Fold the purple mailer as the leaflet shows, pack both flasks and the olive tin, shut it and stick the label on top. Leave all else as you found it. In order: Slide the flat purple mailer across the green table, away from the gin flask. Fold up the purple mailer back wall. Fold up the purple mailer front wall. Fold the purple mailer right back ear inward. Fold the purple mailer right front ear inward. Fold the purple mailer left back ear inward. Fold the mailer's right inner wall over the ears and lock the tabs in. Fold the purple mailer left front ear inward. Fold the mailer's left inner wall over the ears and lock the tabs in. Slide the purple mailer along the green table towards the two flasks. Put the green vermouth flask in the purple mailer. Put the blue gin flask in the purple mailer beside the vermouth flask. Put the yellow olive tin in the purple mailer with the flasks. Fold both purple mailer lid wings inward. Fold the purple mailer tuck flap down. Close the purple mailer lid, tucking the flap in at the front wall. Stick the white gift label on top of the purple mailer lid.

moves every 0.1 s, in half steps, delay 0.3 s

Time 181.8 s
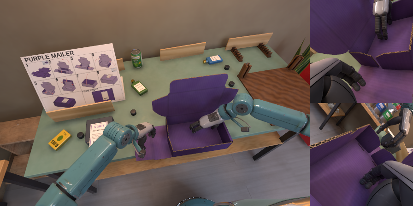C554 R551670340497599514401499484080t514499625i521594625m504595625e637614305 L486659321503599489446492416051t515486625i521420625m505420625e437598245

L491504484512534516500
L494506481511532515500
L494508481512532514500
L494508481513534515500
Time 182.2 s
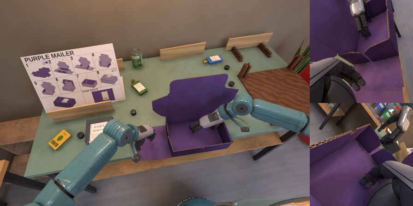C554 R551670340497599514401499485080t514499625i521594625m504595625e637614305 L483659318486599495428487431051t515486625i521420625m505420625e435596245

L493508479513534515500
L493508479512532514500
L493506479512532514500
L493506479512532514500
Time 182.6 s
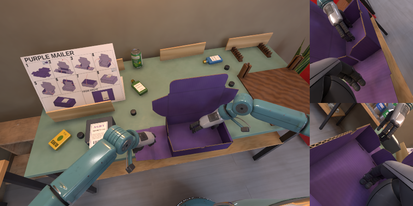C554 R551670340497599514401499485080t514499625i521594625m504595625e637614305 L481660314476597509415483450051t515486625i521420625m505420625e433593241

L493508479514534513500
L491508480515534514500
L491508480513532515500
L491508480512532514500
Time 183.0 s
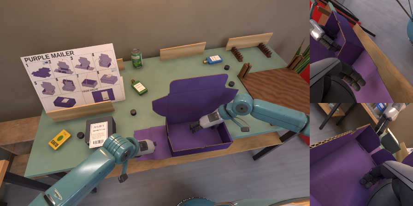C554 R551670340497599514401499485080t514499625i521594625m504595625e637614305 L480662310470592525407478469051t515486625i521420625m505420625e432590237

L491508480512532514500
L491510480513532515500
L491508480513534515500
L488508479512534514500
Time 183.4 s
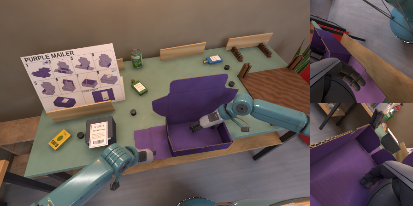C554 R551670340497599514401499485080t514499625i521594625m504595625e637614305 L478663306469585542405470490051t515486625i521420625m505420625e430586233

L491508480514532513500
L491508480514532513500
L488508479513534515500
L489510481513534515500
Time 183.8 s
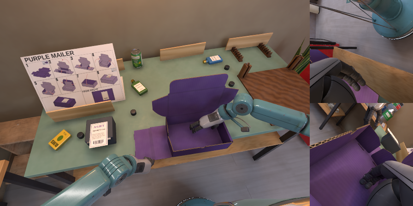C554 R551670340497599514401499484080t514499625i521594625m504595625e637614305 L476664302472577558409460510051t515486625i521420625m505420625e429583229

L489510481513532515500
L490510483513530515500
L491516489517526518500
L497524499521522520500
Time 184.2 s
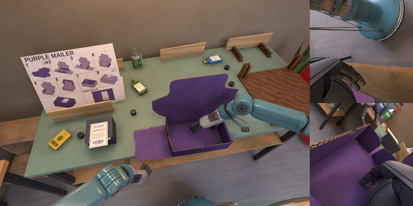C554 R551670340497599514401499485080t514499625i521594625m504595625e637614305 L474665298481567572419448527051t515486625i521420625m505420625e428579226

L500532504523518524500
L502532512525514525500
L500526528522510520500
L496518541518506515500
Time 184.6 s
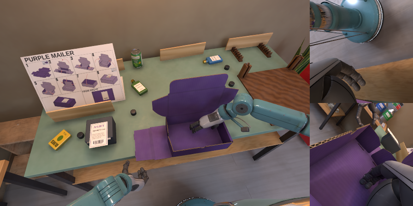C554 R551670340497599514401499485080t514499625i521594625m504595625e637614305 L473669296487554583433433533051t515486625i521420625m505420625e429582224

L493508550509504508500
L494500547
L496498530
hold
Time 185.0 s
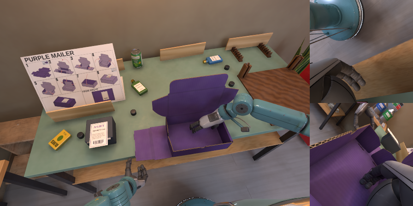C554 R551670340497599514401499485080t514499625i521594625m504595625e637614305 L473673303486539591445421526051t515486625i521420625m505420625e431590226

hold
hold
hold
hold
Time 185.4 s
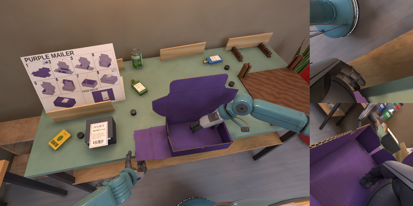C554 R551670340497599514401499485080t514499625i521594625m504595625e637614305 L472673308486539591445420526051t515486625i521420625m505420625e431591228

L497500499
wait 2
L499502503
hold
L499498503
L501478502
L499456503
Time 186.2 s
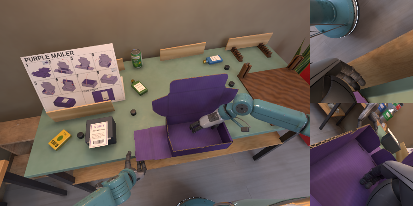C554 R551670340497599514401499485080t514499625i521594625m504595625e637614305 L472673308486539591445420526051t515486625i521420625m505420625e431590228

L499446514495502491500
L500446525488504484500
L504450528485506477500m499500500
L509456525484506472500m499501500
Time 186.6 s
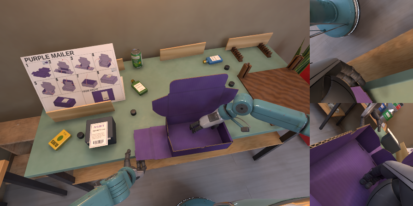C554 R551670340497599514401499485080t514499625i520595625m504595625e637614305 L472665308488541591444422527052t515486625i521420625m505419626e429585228

L512460525482502469500
L514462524480500468500e497484520
L521468520478496469500e499492523
L523476517476490470500
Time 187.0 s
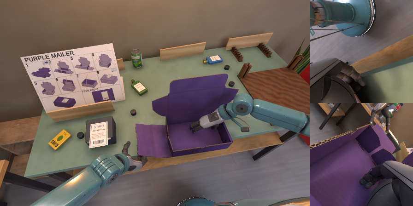C554 R551670340497599514401499485081t514499625i520594625m504595625e637614305 L474656313500552585431438538052t515486625i521420625m504419626e428578231

L522484511474486474500m500501499
L524486510474484474500
L524486510475484475500
L521488509475484475500
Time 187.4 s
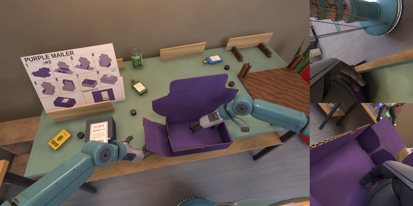C554 R551670340497599514401499485081t514499625i520594625m504595625e637614305 L479651316507565575418461542052t515486625i521420625m504420625e428578235

L521488509475482475500m499500500
L522488511475482475500
L525490511475482475500m499500501
L525492511476482477500
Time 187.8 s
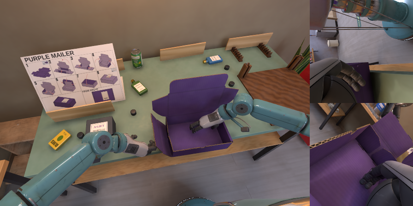C554 R551670340497599514401499485081t514499625i520594625m504595625e637614305 L484648317512577563408485536051t515486625i521420625m504420625e429579239

L527492512477480476500m500499501
L530492513478480478500m500499500
L532494512477480479500
L531494515477478479500
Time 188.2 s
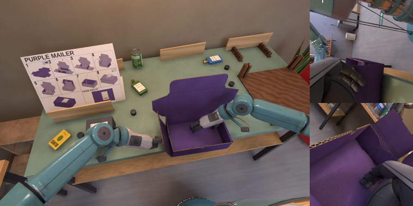C554 R551670340497599514401499485081t514499625i520594625m504595625e637614305 L489646319519584551403507524051t515486625i521420625m504420626e430582243

L536496514477478479500
L543498515477480479500
L550502515475480480500e514516529
L555506517475482480500e516514537
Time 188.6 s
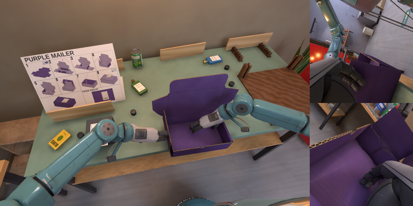C554 R551670340497599514401499485081t514499625i520594625m504595625e637614305 L497645321526588539404526506051t515486625i521420625m504420625e431585247

L560516517479488487500m501498500
L559528515484496495500m501499500
L546540509489500501500i500495500
L526550501495500507500i500494500
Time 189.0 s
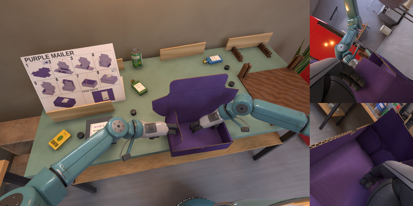C554 R551670340497599514401499485081t514499625i520594625m504595625e637614305 L509646324534590527408538488050t515486625i521424625m504420625e435588254

L511550499496500518500
L502546499496500530500
L498538501496500537500
L498532501494500538500i500500501e515460551
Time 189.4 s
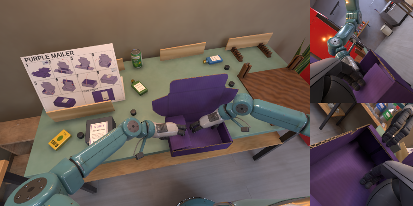C554 R551670340497599514401499485081t514499625i520594625m504595625e637614305 L515655324528593521406532486053t515486625i521418625m505419625e439592260

L495528503495500532500m499501500e517468546
L494524501496500525500
L494516501497500515500i500502500
Li500503500
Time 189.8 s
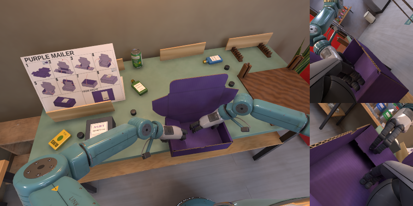C554 R551670340497599514401499485081t514499625i520595625m504595625e637614305 L514662324504598518401507485053t515486625i521417626m504419625e442585270

Lm500501500
Li500503500
L501502502t500499500i500500499
L508508507t500495500m501500500
